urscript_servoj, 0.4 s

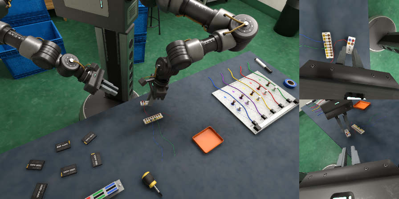R joints 81 -2 -113 98 -14 -3 -103, 351 223 882, -22 79 -58, 96 26 0, 14. L joints 48 81 -72 138 -63 -20 79, 301 372 826, 13 -22 -97, -86 -50 0, 19. Torso joints 720. Camera 845 503 1502, -63 -15 -76, -32 94 8
servoj([1.4141, -0.0369, -1.9725, 1.7169, -0.2460, -0.0476, -1.7938]) # right
rq_move(223) # right
servoj([0.8309, 1.4103, -1.2567, 2.4171, -1.0922, -0.3445, 1.3766]) # left
rq_move(211) # left
set_torso([0.720])

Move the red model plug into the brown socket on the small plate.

servoj([1.4129, -0.0380, -1.9729, 1.7156, -0.2456, -0.0475, -1.7944]) # right
servoj([0.6715, 1.6858, -1.3567, 2.4343, -0.7341, -0.4297, 1.5120]) # left
rq_move(255) # left
